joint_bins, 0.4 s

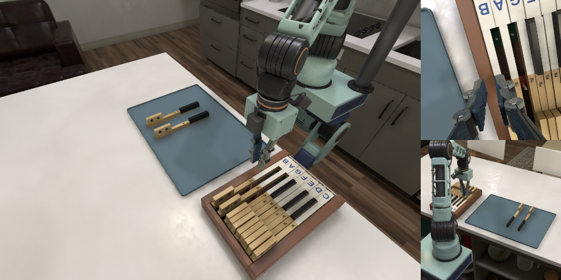R joints -34 26 -12 100 7 55 17, 475 212 111, 0 1 -100, -5 100 1, 15. Torso joints 356. Base. Camera 770 459 562, -35 -60 -72, -86 51 -1

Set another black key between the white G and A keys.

162 117 122 146 129 122 86 28 128 128 128 128
